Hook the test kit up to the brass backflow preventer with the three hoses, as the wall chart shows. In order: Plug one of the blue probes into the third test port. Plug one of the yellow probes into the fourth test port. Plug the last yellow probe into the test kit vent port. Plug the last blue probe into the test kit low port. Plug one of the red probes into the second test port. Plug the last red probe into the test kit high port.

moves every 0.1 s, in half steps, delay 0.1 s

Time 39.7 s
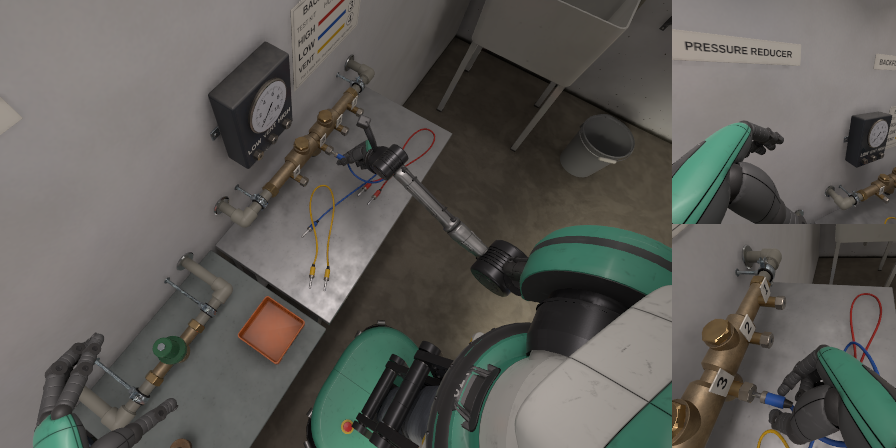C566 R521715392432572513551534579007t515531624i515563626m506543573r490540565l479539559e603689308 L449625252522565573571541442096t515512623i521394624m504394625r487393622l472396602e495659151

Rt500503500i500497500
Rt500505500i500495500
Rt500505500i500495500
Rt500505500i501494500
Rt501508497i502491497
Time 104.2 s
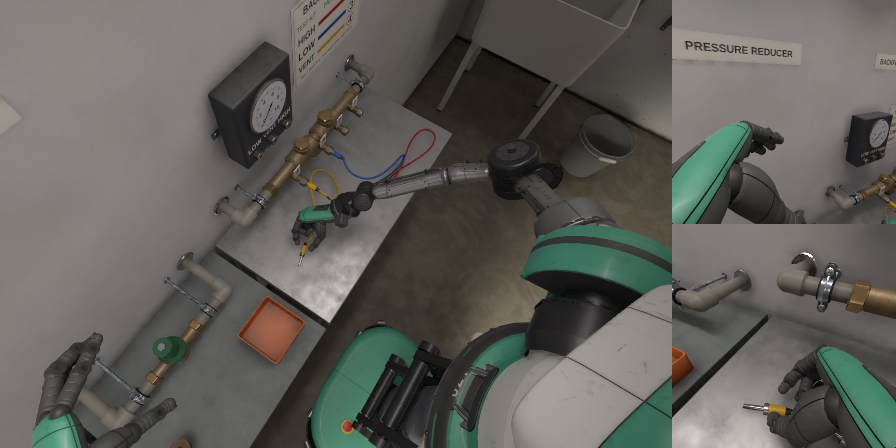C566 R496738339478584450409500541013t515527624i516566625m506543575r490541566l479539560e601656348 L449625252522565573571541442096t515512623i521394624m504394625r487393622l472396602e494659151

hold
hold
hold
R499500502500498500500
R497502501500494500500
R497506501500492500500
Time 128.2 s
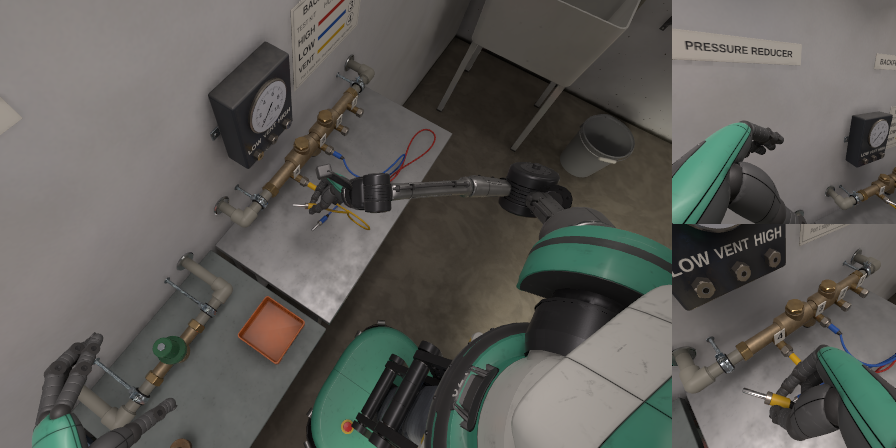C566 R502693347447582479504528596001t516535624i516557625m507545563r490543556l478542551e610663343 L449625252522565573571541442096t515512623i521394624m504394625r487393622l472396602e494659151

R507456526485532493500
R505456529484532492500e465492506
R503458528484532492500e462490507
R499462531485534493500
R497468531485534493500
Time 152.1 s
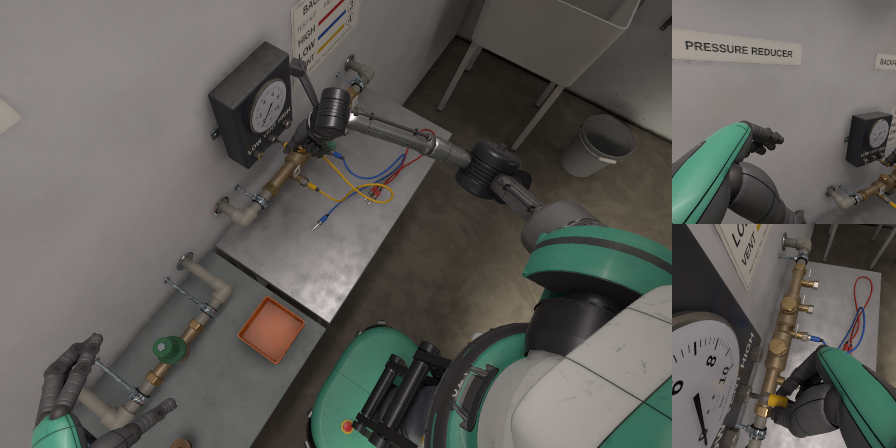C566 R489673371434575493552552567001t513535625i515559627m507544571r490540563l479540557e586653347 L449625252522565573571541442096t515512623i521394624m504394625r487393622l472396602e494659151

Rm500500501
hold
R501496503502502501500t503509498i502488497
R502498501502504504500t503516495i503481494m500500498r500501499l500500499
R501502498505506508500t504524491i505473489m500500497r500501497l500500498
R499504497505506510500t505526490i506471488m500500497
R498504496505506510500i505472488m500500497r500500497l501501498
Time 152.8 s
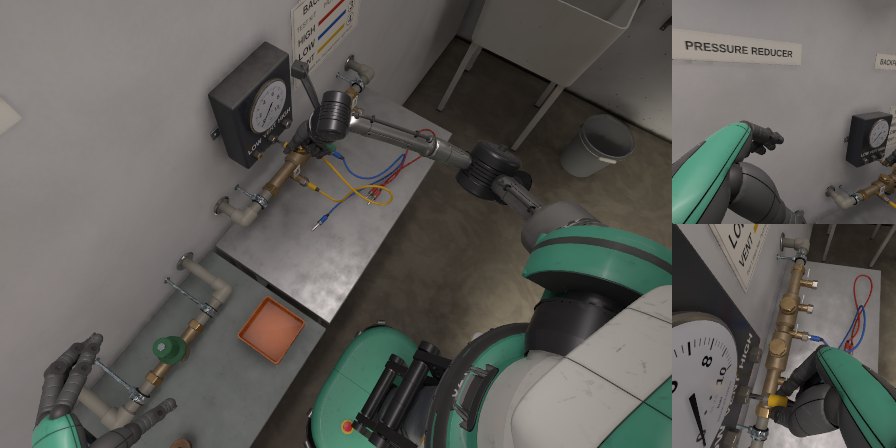C566 R489674371432573496553552567000t513536625i516557627m507544570r490541562l479540556e588655347 L449625252522565573571541442096t515512623i521394624m504394625r487393622l472396602e494659151

R496502500m500500497r500500497l501501498
R492500502m500500497l500501498
R488498504
R484498506m500500497r500501497l500500498
R484498506
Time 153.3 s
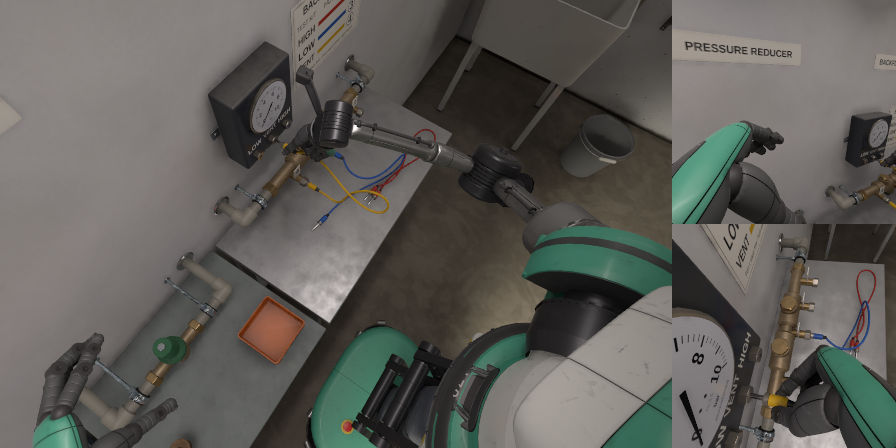C566 R488674371430571499552553567000t513536625i516557627m507544566r490541559l478541554e587655346 L449625252522565573571541442096t515512623i521394624m504394625r487393622l472396602e494659151

R488498504
Rm500501498r500501499l500501498
hold
R492498502
hold
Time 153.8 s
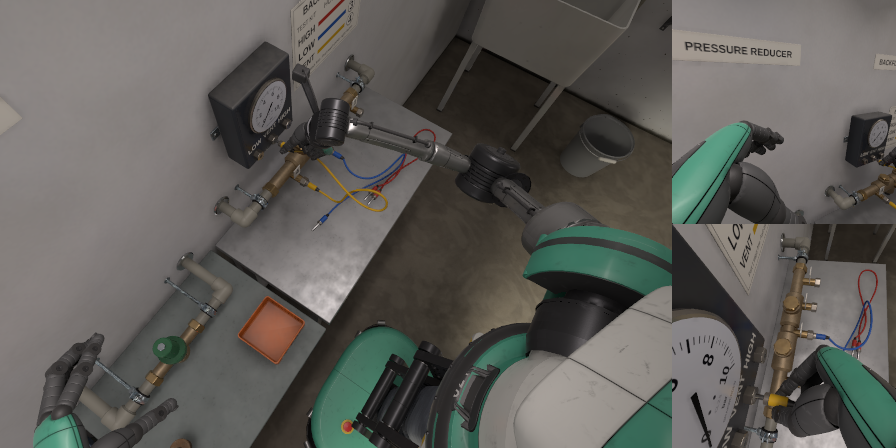C566 R486674371430571499553553567000t512536625i516557627m507545563r490543556l478542551e586655346 L449625252522565573571541442096t515512623i521394624m504394625r487393622l472396602e494659151

hold
R496498502t505524491i505474489m500500501l500500501
R499498502t504514495i503484494m500499504r500499502l500500502
R499500502t503501498i501498497m500497506r500499504l501497504
R500500500t503494499i500505498m500499509r500498505l501497507
R507500497504500505500i499505498m500498505r500499505l501498506
R515500491506498509500t502493501i499504499m500500502r500499504
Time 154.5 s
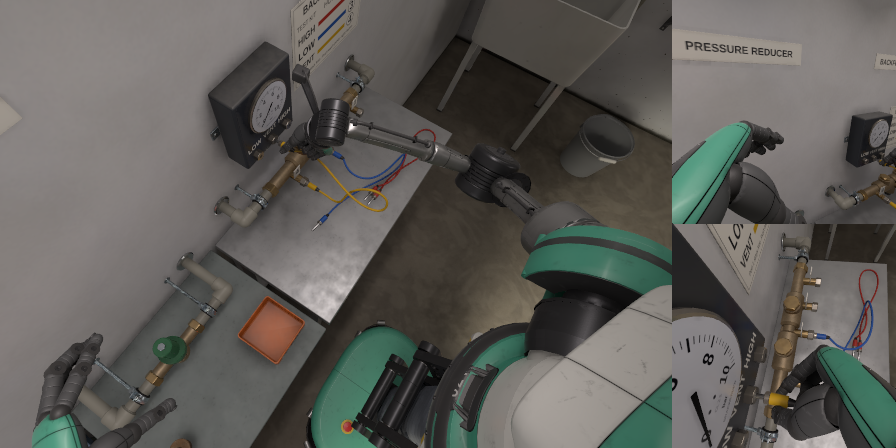C566 R486674371429570499552553567003t515534624i516562626m507543570r490541560l479539556e588656346 L449625252522565573571541442096t515512623i521394624m504394625r487393622l472396602e494659151

R520500487505496510500t500497500m500500502r500499505
R520502487505496510500t500499500r499500505l500500502
R513502491t500501500i500500501r499500506l500500501
Rm499501502
Ri500499500
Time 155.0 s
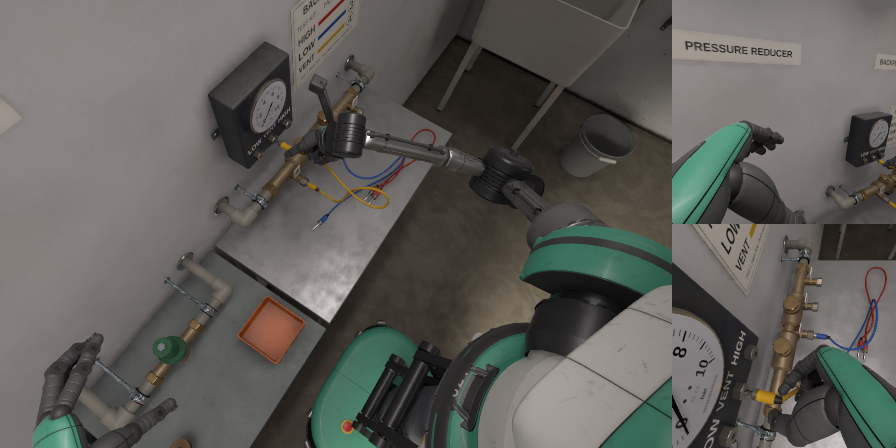C566 R490674369424565501547553571009t515530624i515564626m507543573r490540568l478539560e595657347 L449625252522565573571541442096t515512623i521394624m504394625r487393622l472396602e494659151

hold
hold
Rr501500501
Rr501500500
Rt500504500i500496500r500500497
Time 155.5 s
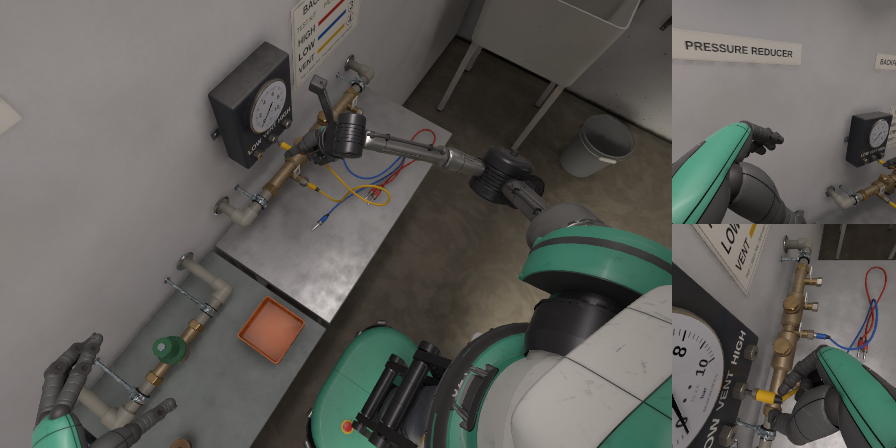C566 R490674369424565501547553570008t515530624i515563625m506544574r490540570l478539560e595657347 L449625252522565573571541442096t515512623i521394624m504394625r487393622l472396602e494659151

R499500497500498500500t499505500
Ri500496500
Rt500505500i501495500
Rt500505500
Ri500499500
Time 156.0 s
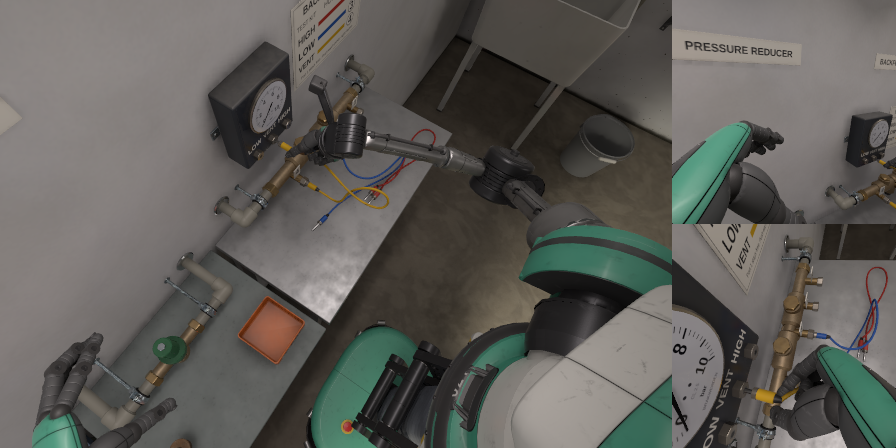C566 R490674369424565500546553571000t515536624i516559626m506544575r490540567l478539559e595657347 L449625252522565573571541442096t515512623i521394624m504394625r487393622l472396602e494659151

Rt500505500
R494498501t501506498i501492498m500500499r500500499
R488500507t501511496i502486496m500500497r500500497l501500497
R482500510t502512495i503484495
R475498513t503514495i503482494m500500497r500500497
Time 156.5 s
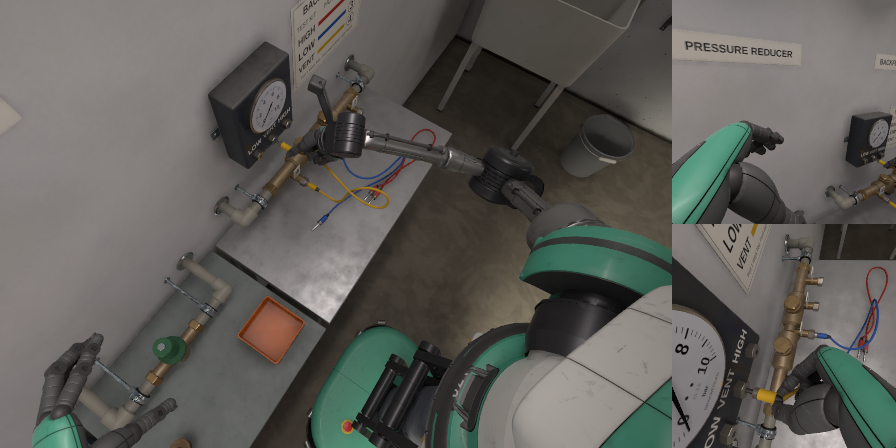C566 R490675369425566500547553571000t513539624i516558626m506544573r490540565l479539558e594657346 L449625252522565573571541442096t515512623i521394624m504394625r487393622l472396602e494659151

R470498517t503516494i503480493m501500497r500500497l501501497
R467498519t504518493i504478491r500500497
R470502517t504521491i505476489m500500497r500500497
Rt504523490i505473488m500500497r500500497l500500498
R490498505i505474488m500500497l500500498
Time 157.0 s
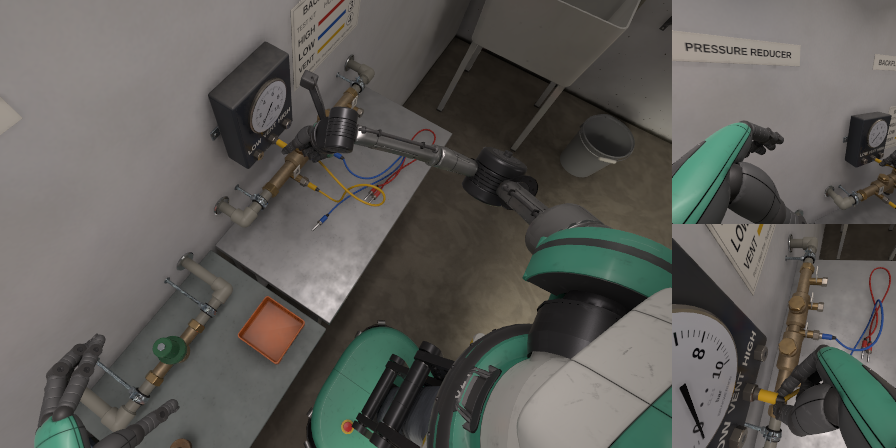C566 R487674371425566500547553570000t513540624i516557626m506544569r490540561l479540554e590657346 L450625252522565573570541442096t515512623i521394624m504394625r487393622l472396602e494659151

R497498501m500500497r500501497l500500498
R502500497m500500497l500501498
R505498496
R505498496m500500497r500501499
Rt503521491i504476490r500501499l500501499
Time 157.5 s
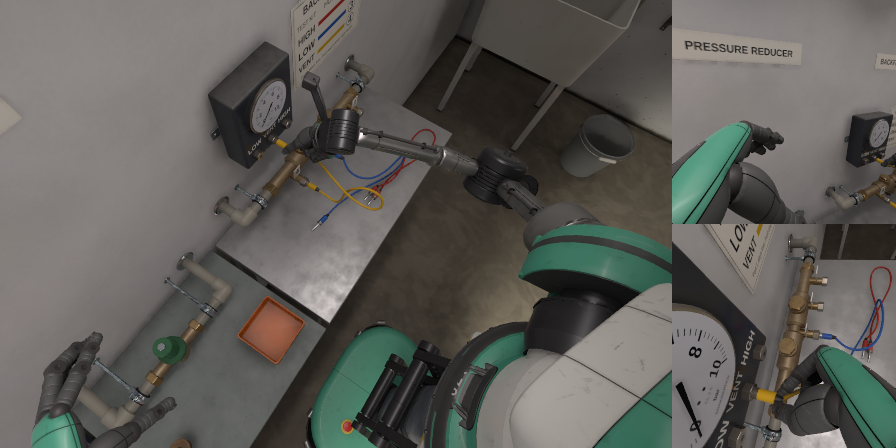C566 R487675370424565500546553571000t514540624i516557626m506545565r490540558l478541551e592657346 L448625252522565573571541442096t515512623i521394624m504394625r487393622l472396602e494659151

Rt502517493i503480492m500501498
Rt503519492i504478491r500501499
Rt502522491i504476489m500500499r500501499
Rt503523490i505475488
Rt502519492i504479491m500499501r499501501l500500501
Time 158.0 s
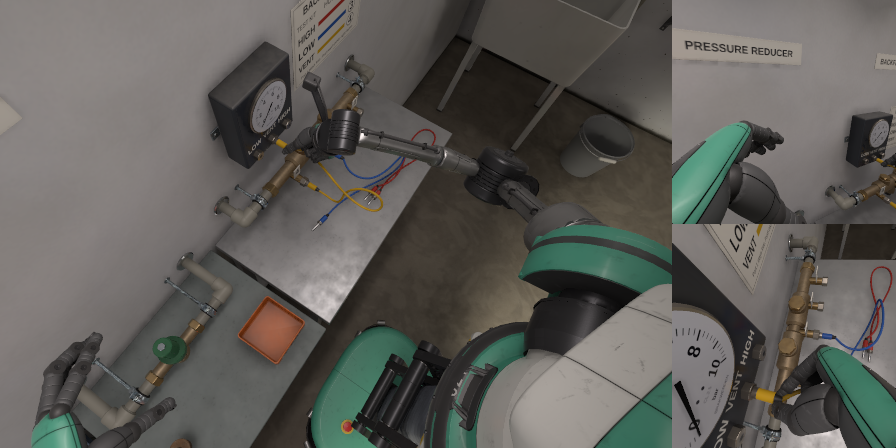C566 R487675370424565500546554571000t515540624i516556626m506545563r490542556l478542551e592657346 L449625252522565573571541442096t515512623i521394624m504394625r487393622l472396602e494659151

R503496499t501506497i501492496m500500502r500499502l501498503
Rt500491500i499506499m500497507r500499505l501498507
Rt500487501i499510500m500499506r500498508l501498507
Rt500486501i499510500m500499505r500499507
Rt500492500m500500504l500499502
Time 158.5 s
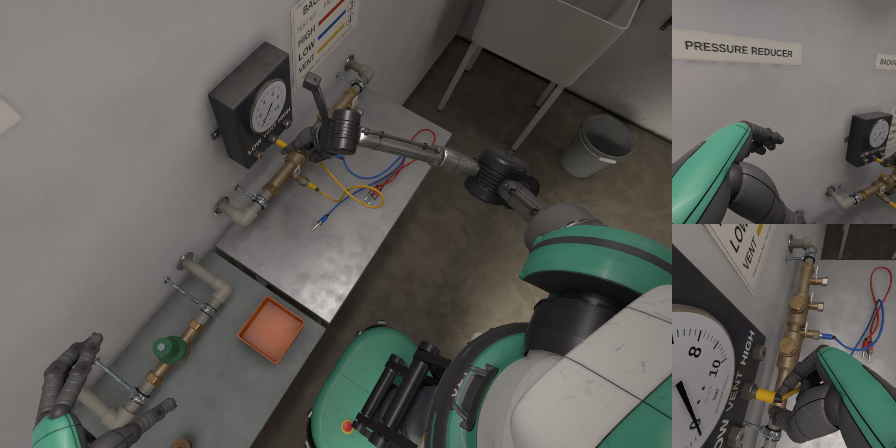C566 R488674370424565500546553571010t515529625i515565625m507543570r490540564l479539558e592657346 L449625252522565573571541442096t515512623i521394624m504394625r487393622l472396602e494659151

Rt500498500i500502500m500500503r500500502l500500502
R500500500l500500501
Ri500499500m500500502
hold
R503498499
Re504494505
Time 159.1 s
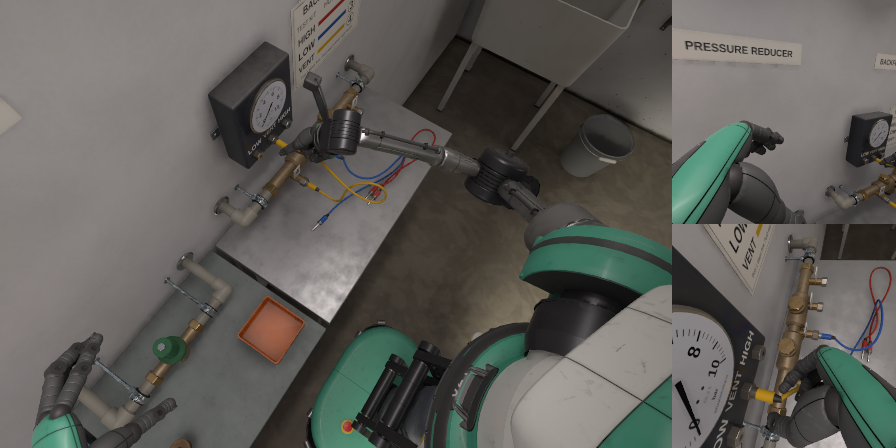C566 R488674370424565500546553571013t515527625i515567625m507543574r490540566l479539560e593657346 L449625252522565573571541442096t515512623i521394624m504394625r487393622l472396602e494659151

hold
hold
hold
R506492502
R514486500
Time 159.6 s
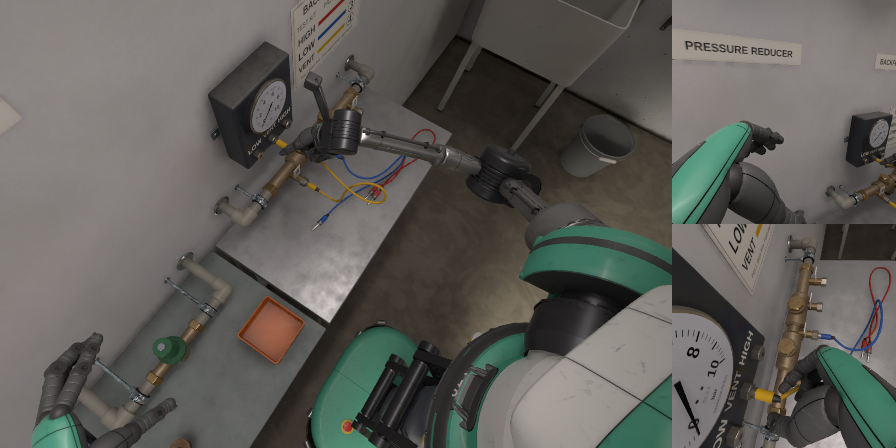C566 R488674370424565500546553571013t515527625i515567625m507543574r490540566l479539560e593656347 L449625252522565573571541442096t515512623i521394624m504394625r487393622l472396602e494659151

R522478495501500498500
R526472486504498498500
R526470467509496494500
R521476445515492491500
R511490424521490485500
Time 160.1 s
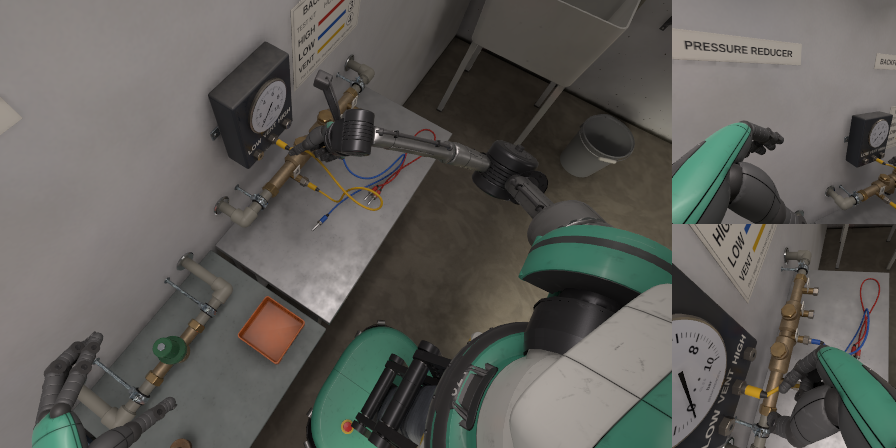C566 R494667364427568502546547576013t515527625i515567625m507543574r490540566l479539560e596655348 L449625252522565573571541442096t515512623i521394624m504394625r487393622l472396602e494659151

R502508411525488483500
R503530414525486483500e478510490
R508550424523484486500e492514490
R515570439521484490500e509518489
R521586449518484490500e521524490
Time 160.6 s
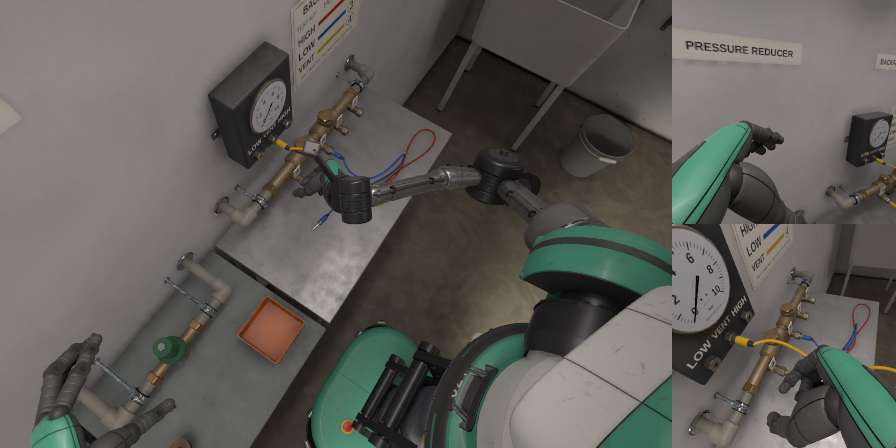C566 R496678343436576510541522589013t515527625i515567625m507543574r490540566l479539560e593658345 L449625252522565573571541442096t515512623i521394624m504394625r487393622l472396602e494659151

R525596464516484494500e530522491
R525604476515486495500e536520492
R523606486513486494500
R523606493510484495500
R523608501509482496500
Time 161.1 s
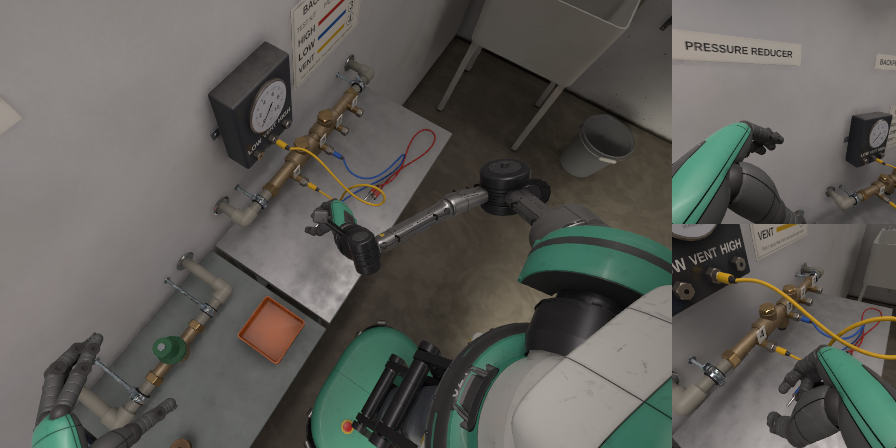C566 R502705337439579512529508596013t515527625i515567625m507543574r490540566l479539560e601664343 L449625252522565573571541442096t515512623i521394624m504394625r487393622l472396602e494659151

R521606508508480498500e535506497
R518600521507476500500e532496502
R517592532504474500500e533492504
R517578544504472500500e532484509
R516562553503468499500
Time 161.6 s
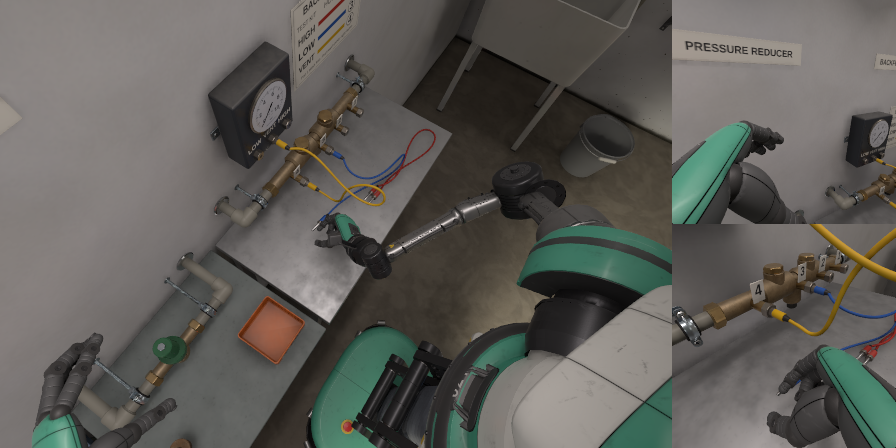C566 R507731343438579503507501600013t515527625i515567625m507543574r490540566l479539560e610663343 L449625252522565573571541442096t515512623i521394624m504394625r487393622l472396602e494659151

R514542564503466499500
R514528568500464500500
R511516564500468500500
R508508558500472500500
R505502544499480502500
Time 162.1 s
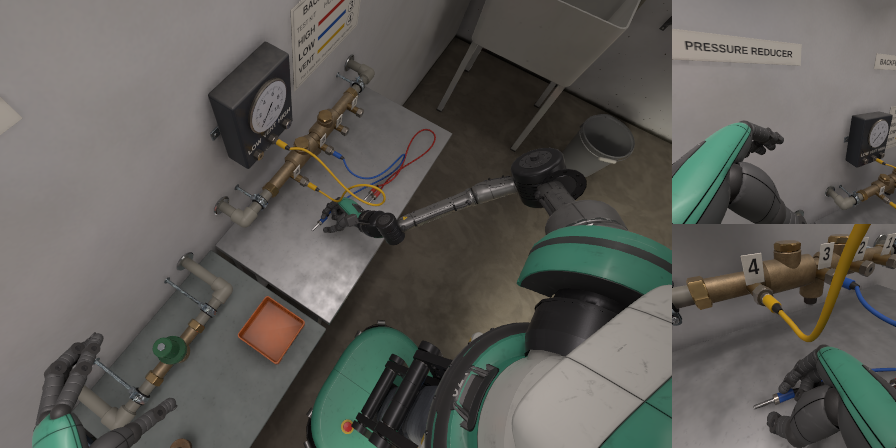C566 R510739358440579486477500597013t515527625i515567625m507543574r490540566l479539560e616656346 L449625252522565573571541442096t515512623i521394624m504394625r487393622l472396602e494659151

R503500528499488502500
R501498513
hold
R500498500500500500500
R500500500
hold
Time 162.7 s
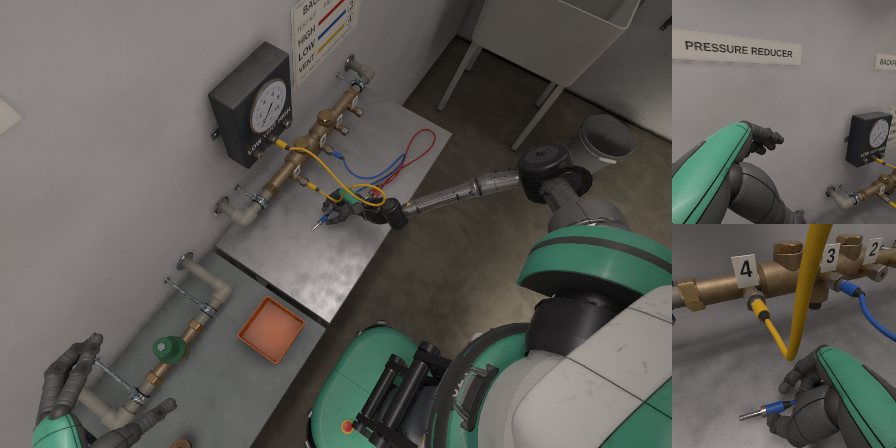C566 R511739362441579482471501596013t515527625i515567625m507543574r490540566l479539560e617654347 L449625252522565573571541442096t515512623i521394624m504394625r487393622l472396602e494659151

R500500500500498500500
R497500501501492498500
R496502502502484497500
R493504503502474497500
R493506503502468497500
R493504503503466495500
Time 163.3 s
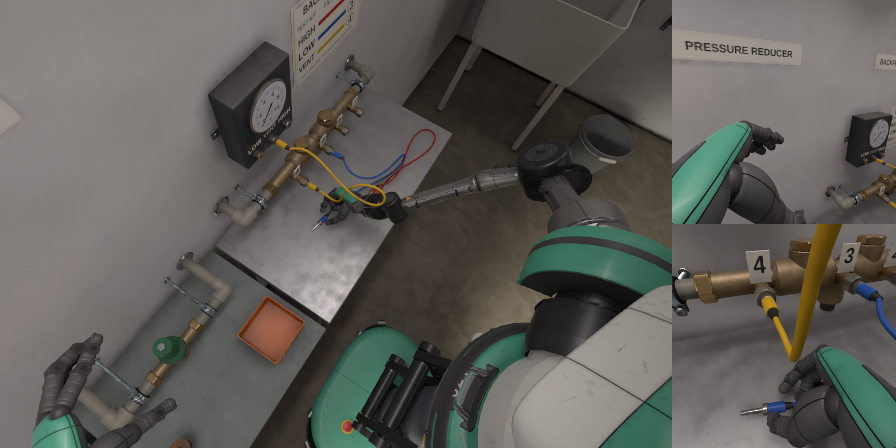C566 R510740362447580473455500589013t515527625i515567625m507543574r490540566l479539560e616653348 L449625252522565573571541442096t515512623i521394624m504394625r487393622l472396602e494659151

R493504503503468495500
R494506501502478497500
R498508499501488498500
R500510500
R500510500
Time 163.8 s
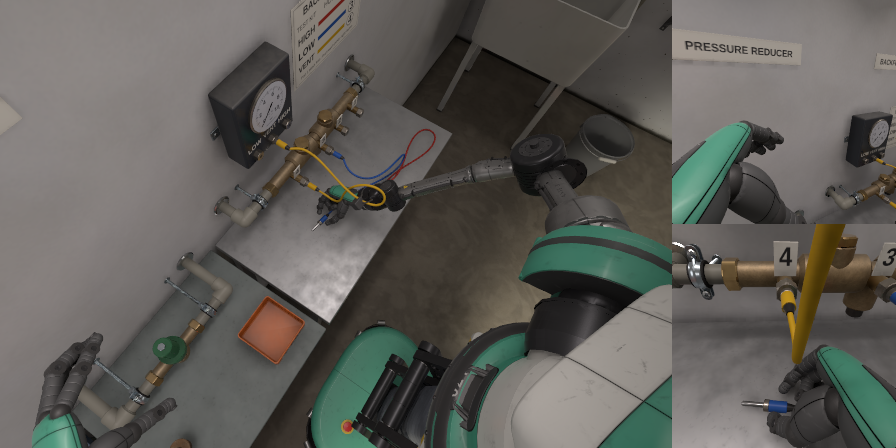C566 R509742362454582466440500580013t515527625i515567625m507543574r490540566l479539560e612651349 L449625252522565573571541442096t515512623i521394624m504394625r487393622l472396602e494659151

R499510497
R500510500
R502510501
R500500500
hold
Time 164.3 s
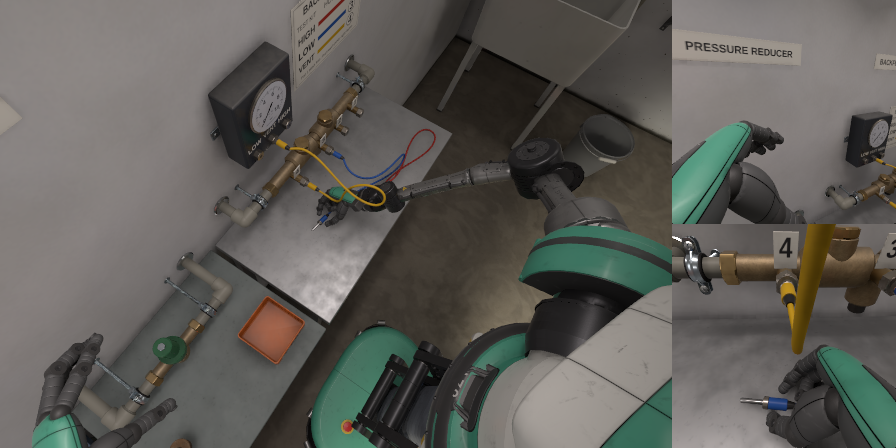C566 R509743362454582466440500580013t516527625i515567625m507543574r490540566l479539560e612653349 L449625252522565573571541442096t515512623i521394624m504394625r487393622l472396602e494659151

hold
hold
hold
hold
R502506501t499501500i500499500
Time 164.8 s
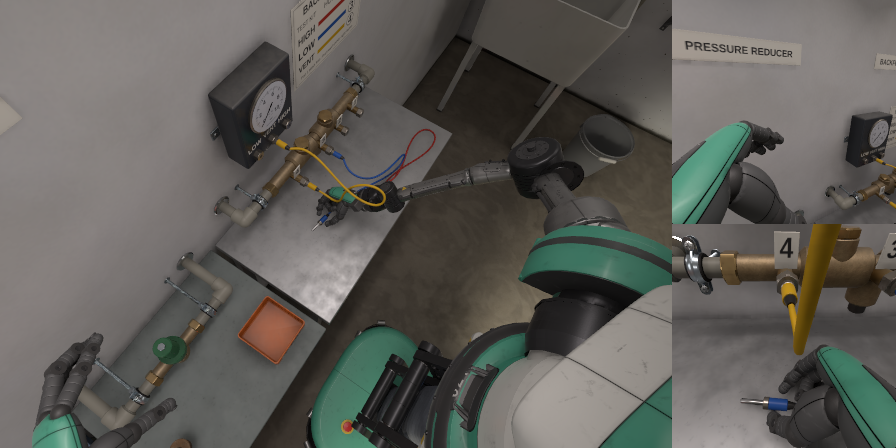C566 R509743362454582466440500580013t515527625i515567625m507543574r490540566l479539560e612653349 L449625252522565573571541442096t515512623i521394624m504394625r487393622l472396602e494659151

R502514501t499505500i500495500
Rt499505500
Rt499506500i500495500
R502514497t498506500i500494500
Rt498506500i500493500
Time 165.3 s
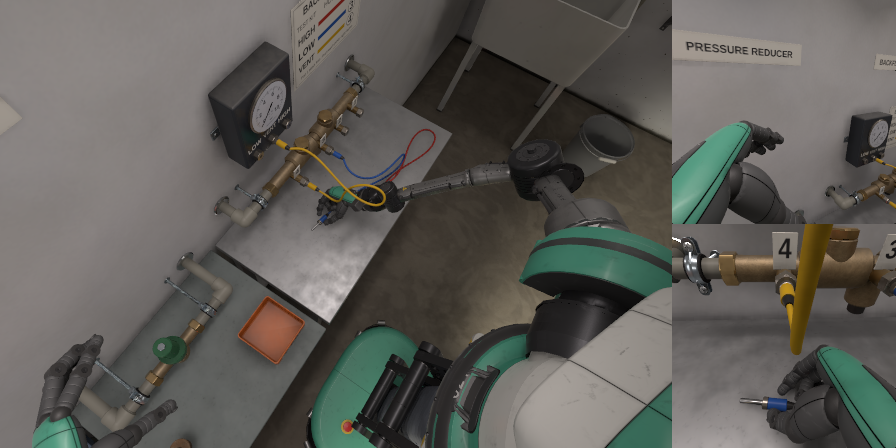C566 R509743362453582467441499580007t517532625i516563626m507543574r490540566l479539560e612654348 L449625252522565573571541442096t515512623i521394624m504394625r487393622l472396602e494659151

Rt498506499i500493499
Rt498507499i500491499
R503510495t498502499i500494499
R503504495t500510497i502487496m500500499r500500499l500500499
R502498489497504498500t501517494i503479492m500500497r500500497l500500497
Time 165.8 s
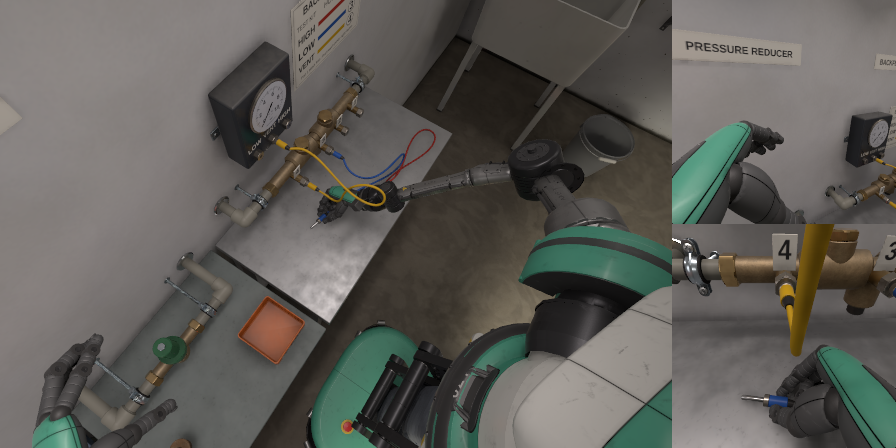C566 R509743362454582467440499580001t516535625i516560627m507543574r490540566l479539559e612653348 L449625252522565573571541442096t515512623i521394624m504394625r487393622l472396602e494659151

R500490486497512501500t502523491i505475489l501500497
R496488481499522502500t502520493i504480492m500500497r500500497
R494490472498530503500t501513495i503487495m500500497r500500497l501501498
R491494466498534503500t500512496i502488496m500500497l501501498
R490494467500536504500i501487495m500500497r500500497l500500498
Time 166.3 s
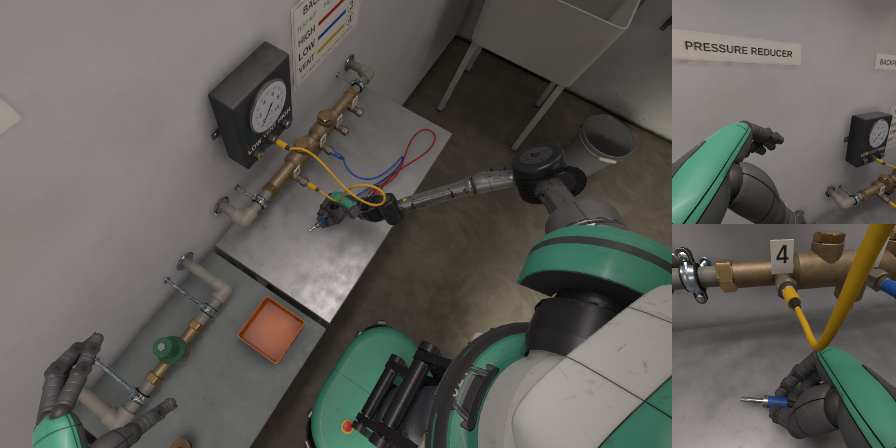C566 R508741357446581475459500591000t515536625i517559626m507543569r490540561l479540555e615657346 L449625252522565573571541442096t515512623i521394624m504394625r487393622l472396602e494659151

R488494466500536504500t501513496m500500497r500500497l500500498
R488492466498536503500t501512497i501488496m500500497l500500498
R485490464499536502500t502514496i502485495m500500497r500501498l500501498e476530482
R482490462500536500500t503516495i502483494m500500497l500501498e468532480
R479488463502534501500t503518494i503481493m500501498r500501499e463536476
